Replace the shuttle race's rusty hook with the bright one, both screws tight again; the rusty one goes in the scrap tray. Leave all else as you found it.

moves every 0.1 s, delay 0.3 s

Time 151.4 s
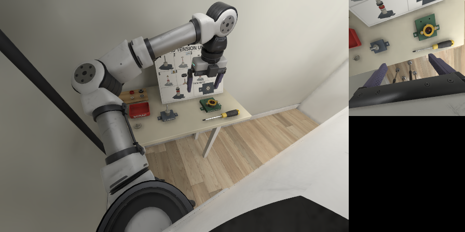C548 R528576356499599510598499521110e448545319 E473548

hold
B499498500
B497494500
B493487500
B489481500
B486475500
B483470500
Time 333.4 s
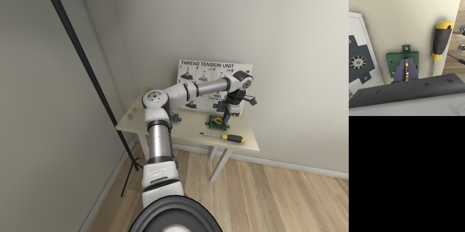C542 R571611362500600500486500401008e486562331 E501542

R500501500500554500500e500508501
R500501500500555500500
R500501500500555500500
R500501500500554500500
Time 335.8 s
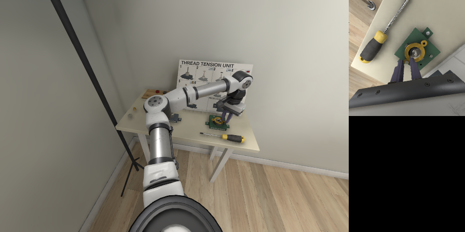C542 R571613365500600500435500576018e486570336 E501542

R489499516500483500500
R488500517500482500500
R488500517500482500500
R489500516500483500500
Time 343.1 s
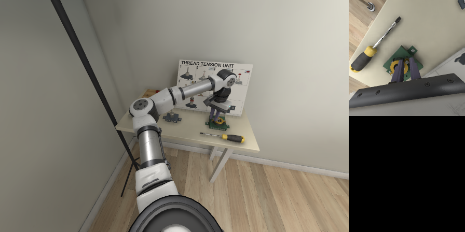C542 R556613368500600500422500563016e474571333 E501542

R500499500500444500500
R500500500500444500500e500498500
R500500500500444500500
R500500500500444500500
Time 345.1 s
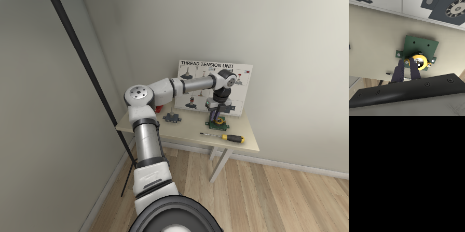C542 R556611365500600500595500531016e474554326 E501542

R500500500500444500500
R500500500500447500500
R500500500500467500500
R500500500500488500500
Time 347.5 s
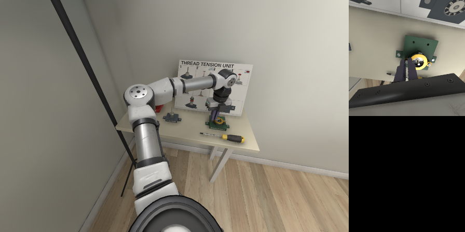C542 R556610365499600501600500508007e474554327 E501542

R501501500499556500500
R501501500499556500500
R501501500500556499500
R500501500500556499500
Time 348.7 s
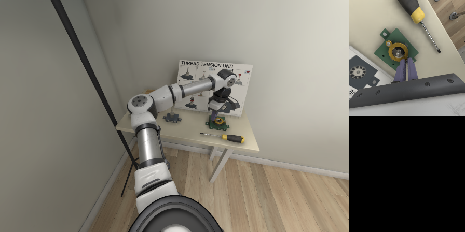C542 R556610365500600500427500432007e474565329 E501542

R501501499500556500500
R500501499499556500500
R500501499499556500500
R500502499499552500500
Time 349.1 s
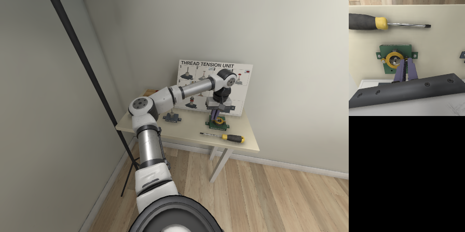C542 R556610365500600500400500509007e474567329 E501542

R500501499500533500500
R500501500500513500500
hold
hold
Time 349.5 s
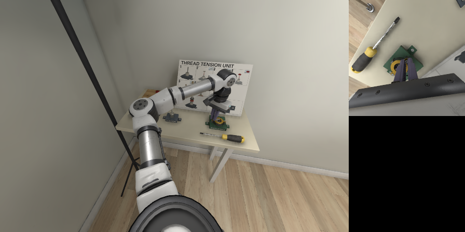C542 R556610365500600500437500578007e475569329 E501542

R500501499500499500510
R500501499500499500509
hold
R500501500
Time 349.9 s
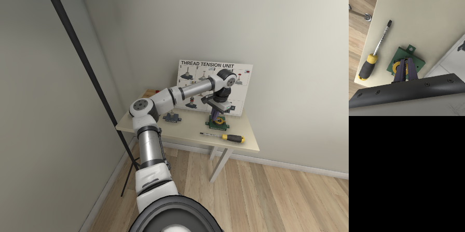C542 R556610365500600500447500585007e475569329 E501542

R500500501499496500500
R500500500500477500500
R500500500500456500500
R500500500500446500500e500499500
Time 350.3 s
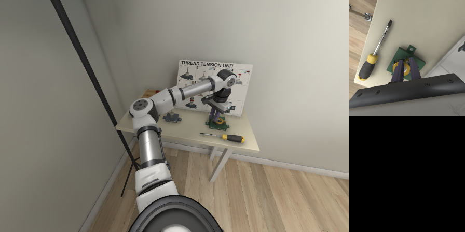C542 R556610365500600500446500584016e474569329 E501542

R500500501500444500500
R500500500500444500500
R500500500500444500500
R500500500500444500500
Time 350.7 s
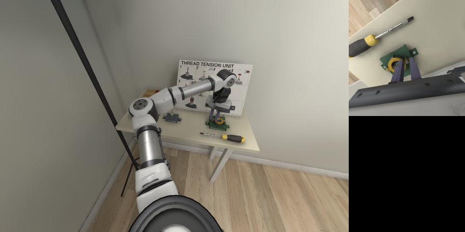C542 R556610365500600500407500536016e474568329 E501542

R500500500500444500500
R500500500500444500500
R500500500500444500500
R500500500500444500500
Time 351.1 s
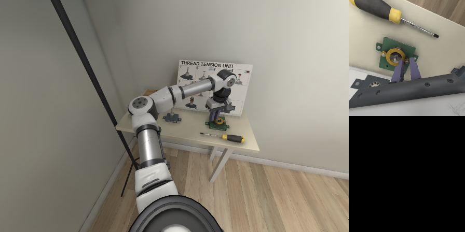C542 R556611365500600500410500455016e474566329 E501542

R500500500500444500500e499496499
R500499500500444500500
R500500500500444500500
R500500500500444500500
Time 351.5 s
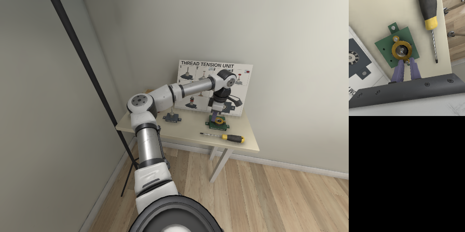C542 R556611365500600500472500404016e474563329 E501542

R500500500500444500500
R500500500501444500500
R500500500501444500500
R500500500500444500500
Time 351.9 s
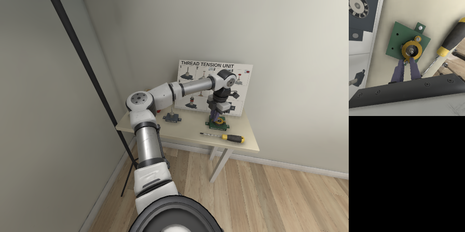C542 R556611365500600500552500414016e474561328 E501542

R500499500500444500500e501494499
R500500500500444500500
R500500500500444500500
R500500500500444500500
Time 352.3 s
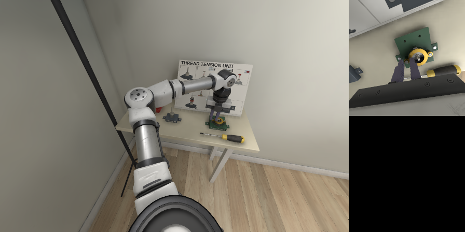C542 R556611365500600500598500480016e474557327 E501542

R500500500500444500500
R500500500500444500500
R500499500500444500500
R500500500500444500500
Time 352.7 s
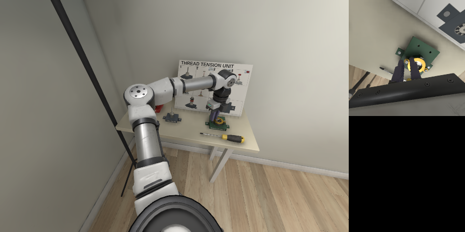C542 R556611365500600500581500559016e474553326 E501542

R500500500500448500500
R500500500500467500500
R500500500500487500500
hold
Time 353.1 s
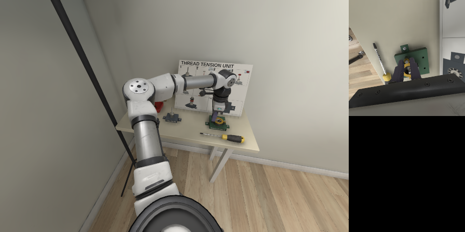C542 R556611365500600500512500599016e475548325 E501542

R500500500500500500484
hold
hold
hold
hold
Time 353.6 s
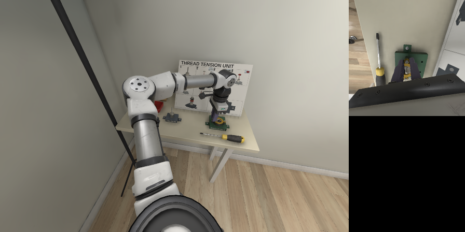C542 R556611365500600500491500600016e476546324 E501542

hold
R500500500500504500500
R500500500500523500500
R500500500500544500500
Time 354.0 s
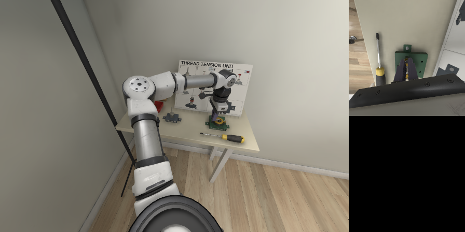C542 R556611365500600500492500600008e476546324 E501542

R500500500500554500500
R500500500500556500500e497515504
R500500500500556500500
R500500500500556500500
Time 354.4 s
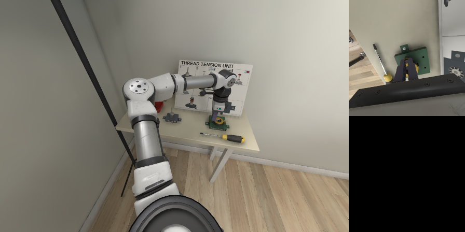C542 R556611365500600500534500594008e475548325 E501542

R500500500500556500500
R500500500500556500500
R500500500500556500500
R500500500499556500500
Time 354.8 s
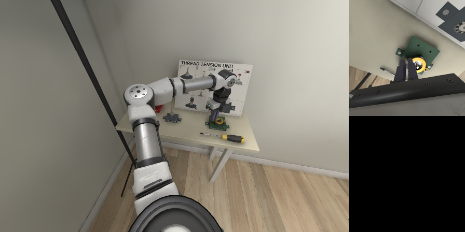C542 R556611365500600500592500538008e474554326 E501542

R500500500499556500500
R500500500500556500500
R500500500500556500500e499513502
R501500500500556500500
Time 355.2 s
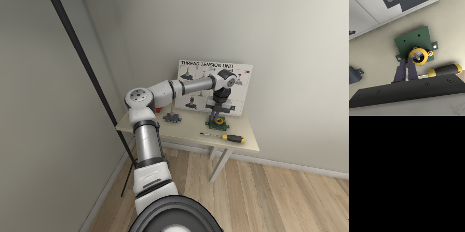C542 R556611365500600500591500458008e474557327 E501542

R501500500499556500500
R501500500499556500500
R500500500500556499500
R500500500500556499500
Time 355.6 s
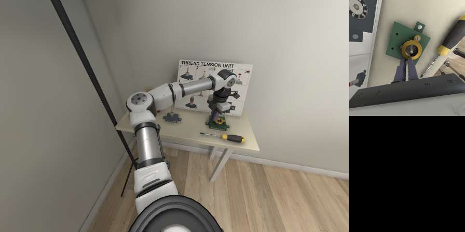C542 R556610365499600500531501405008e474562328 E501542

R500500500500556500500
R501500500500556500500
R501500499499557500500
R500500499499557500500
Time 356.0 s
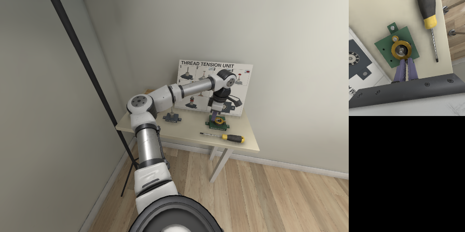C542 R556610365500600500451500413008e474564328 E501542

R500500499500556500500
R500501499500556500500
R500501499499556500500
R500501499499556500500
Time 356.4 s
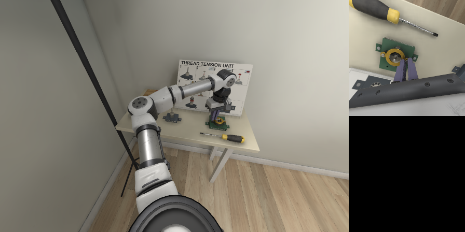C542 R556610365500600500402500478008e474566329 E501542

R500501499500556500500e501506501
R500501499500552500500
R500501499500533500500
R500501499500513501500
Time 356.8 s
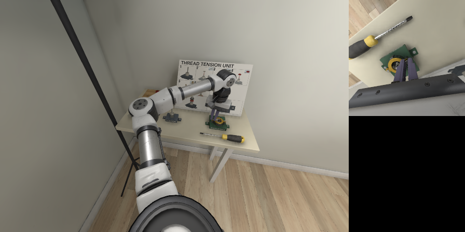C542 R556610365500600500418500557008e474568329 E501542

hold
hold
R500501499499499500510
R500501499499499500508
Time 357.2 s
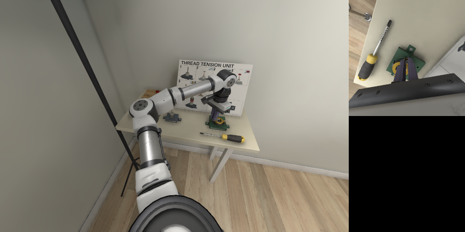C542 R556610365500600501447499585008e474569329 E501542

hold
hold
R500500500500496500500
R500500500500477500500
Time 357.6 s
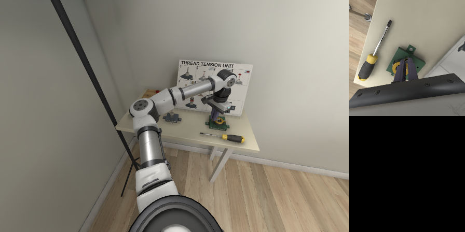C542 R556611365500600500446500584013e475569329 E501542

R500500500500456500500
R500499501500446500500e497484497
R500499501500444500500
R499499500500444500500
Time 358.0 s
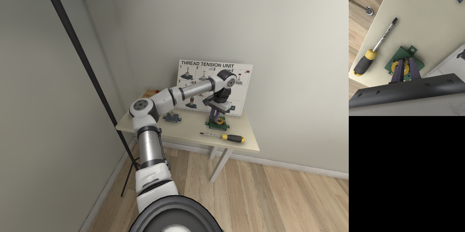C542 R556611365500600500429500570016e475569329 E501542

R500501500500444500500
R500500500500444500500
R500500500500444500500
R500500500500444500500
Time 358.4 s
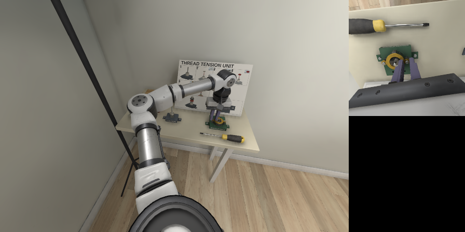C542 R556611365500600500400500495016e474564329 E501542

R500500500500444500500
R500499500501444500500
R500500500501444500500
R500500500500444500500
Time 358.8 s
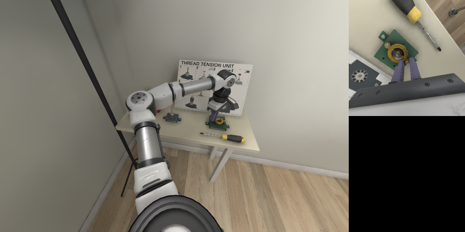C542 R556611365500600500436500423016e474561328 E501542

R500500500500444500500
R500500500500444500500e500496499
R500499500500444500500
R500500500500444500500
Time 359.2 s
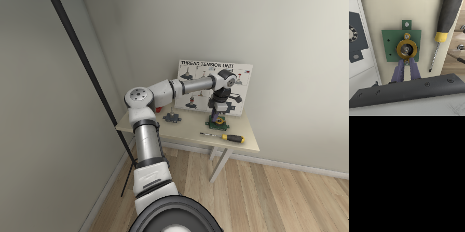C542 R556611365500600500513500401016e474557327 E501542

R500500500500444500500
R500500500500444500500
R500500500501444500500
R500500500501444500500
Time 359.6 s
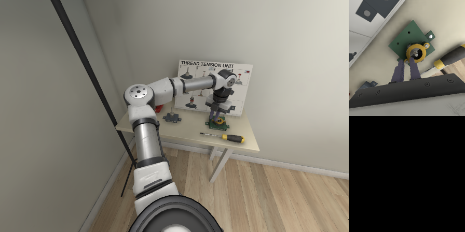C542 R556611365500600500582500442016e474554326 E501542

R500499500500444500500
R500500500500444500500e501494498
R501500500500444500500e500500500
R500500500500444500500e499507502
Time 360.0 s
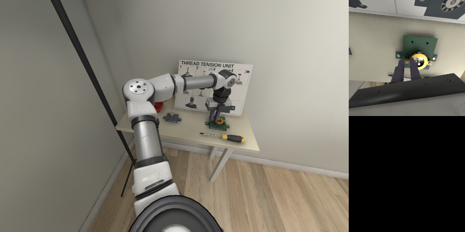C542 R556611365500600500598500521016e475548325 E501542

R500500500500444500500
R500500500500444500500
R500499500500448500500
R500500500500467500500
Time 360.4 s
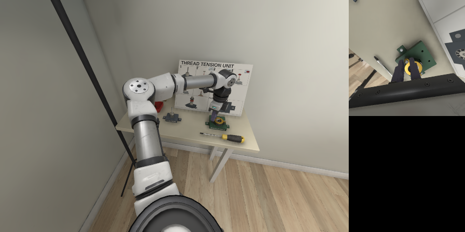C542 R556611365500600500550500586016e475548325 E501542

R500500500500487500500
hold
R500500500500500500484
hold
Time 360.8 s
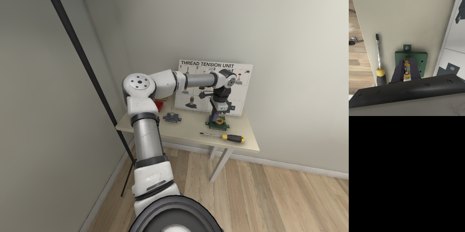C542 R556610365500600500493500600016e476544324 E501542

hold
hold
hold
hold
R499500500500504500500
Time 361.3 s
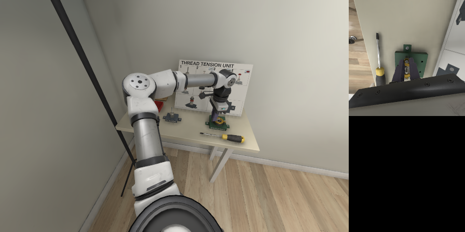C542 R556610365500600500492500600009e476544324 E501542

R499500500500523500500
R500500500500544500500e497515505
R500500500500554500500
R500500500500556500500
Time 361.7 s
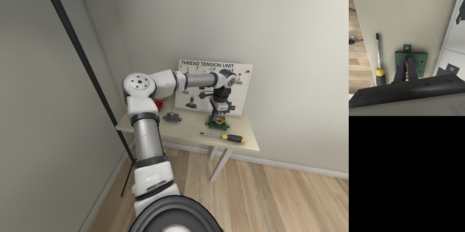C542 R556610365500600500494500600008e476544324 E501542

R500500500500556500500
R500500500500556500500
R500500500500556500500
R500500500500556500500
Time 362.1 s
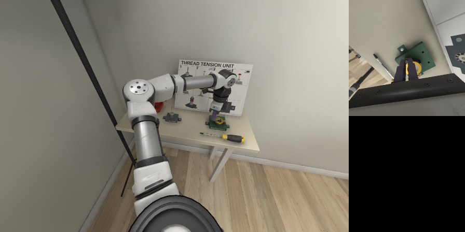C542 R556610365500600500562500579008e475550325 E501542

R500500500500556500500
R500500501500556500500
R500501501500556500500
R500501500500556500500
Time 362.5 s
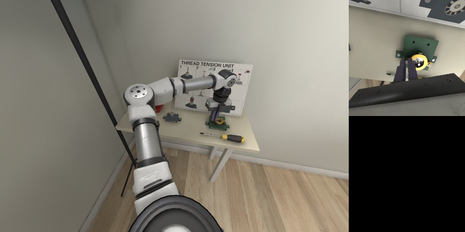C542 R556611365499600500600501508008e474554327 E501542

R501501500500556499500
R501501500499556500500
R501501500499556500500
R501501500499556500500
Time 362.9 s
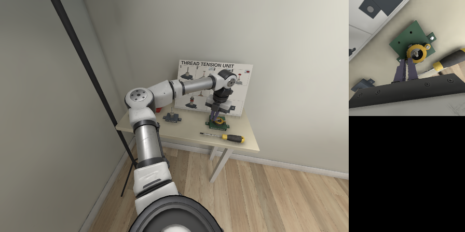C542 R556611365499600501573501432008e474558327 E501542

R501501500500556499500e499513502
R501501500500556499500
R501501500499556500500
R501501499499556500500
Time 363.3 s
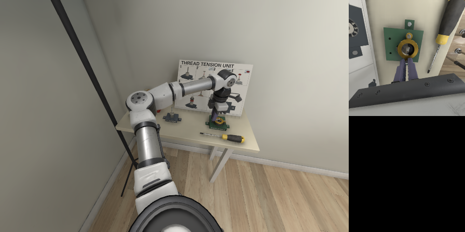C542 R556611365499600500500500400008e474561328 E501542

R501501499500556500500
R501501499500557500500
R501501499499557500500
R500501499499556500500
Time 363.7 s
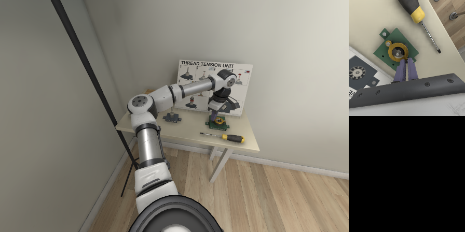C542 R556611365500600500427500432008e474565329 E501542

R500501499499556500500
R500501499499556500500
R500501499499556500500
R500501499500552500500
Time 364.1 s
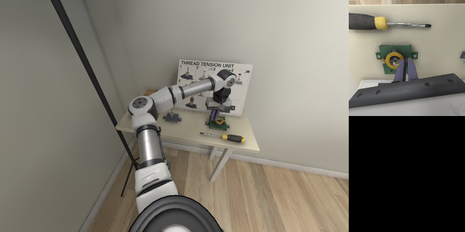C542 R556611365500600500400500509008e474567329 E501542

R500501499500533500500
R500501499499513500500
hold
hold
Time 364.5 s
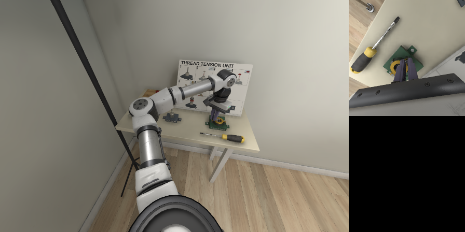C542 R556611365500600500437500578008e474568329 E501542

R500501499500499500510
R500501499500499500508
hold
hold
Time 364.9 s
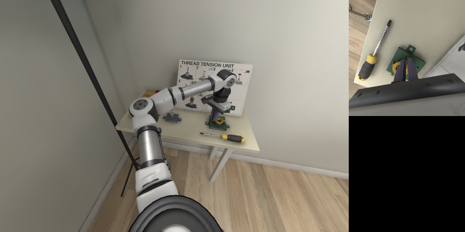C542 R556611365500600500447500585008e475568329 E501542

R499500500500496500500
R499500500500477500500e500500500
R500500501500456500500
R500499501500446500500
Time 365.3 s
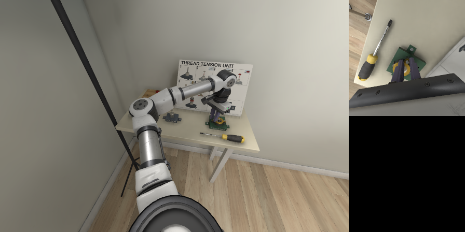C542 R556611365500600500446500584016e474568329 E501542

R500499500500444500500
R500500499500444500500
R500500500500444500500e500498500
R500500500500444500500
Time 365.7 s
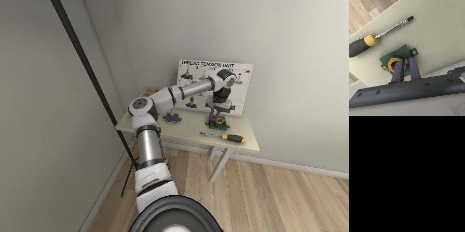C542 R556613368500600500407500536016e474570333 E501542

R500500500500444500500
R500500500500444500500
R500500500500444500500
R500500500500444500500
